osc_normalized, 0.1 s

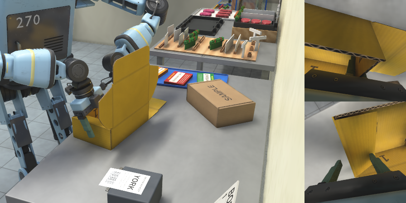R 483 -57 69, 24 21 -95, -26 96 14, 80. L 422 163 18, 40 10 -91, -23 97 1, 3. Base. Camera 1293 -691 659, -60 67 -44, 73 68 2

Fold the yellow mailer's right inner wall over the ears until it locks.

[0.000, 0.000, 0.000, 0.000, 0.000, 0.000, -0.45, 0.000, 0.000, 0.000, 0.000, 0.000, 0.000, 0.92, 0.000, 0.000, 0.000]
